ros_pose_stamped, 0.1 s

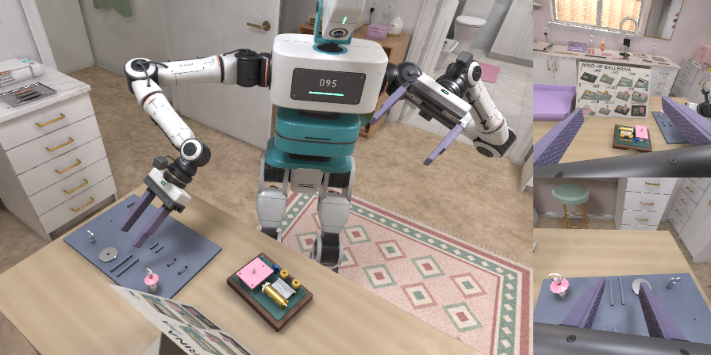R 528 -470 898, 55 -54 -63, -69 -72 2, 56. L 450 132 1192, 72 -63 -30, -56 -78 29, 128. Base. Camera 1086 -131 1562, -78 -2 -62, -7 100 6
right_pose: {position: {x: 0.5285, y: -0.4702, z: 0.8979}, orientation: {x: 0.840, y: -0.332, z: 0.396, w: 0.166}}
right_gripper: {position: 0.0556}
left_pose: {position: {x: 0.4502, y: 0.1323, z: 1.1918}, orientation: {x: 0.789, y: -0.164, z: 0.515, w: 0.292}}
left_gripper: {position: 0.1280}
base: {forward: 0.0000, left: 0.0000, turn_left: 0.000}

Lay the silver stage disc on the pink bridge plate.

right_pose: {position: {x: 0.5264, y: -0.5054, z: 0.8953}, orientation: {x: 0.808, y: -0.396, z: 0.389, w: 0.195}}
base: {forward: -0.0002, left: 0.0000, turn_left: 0.000}
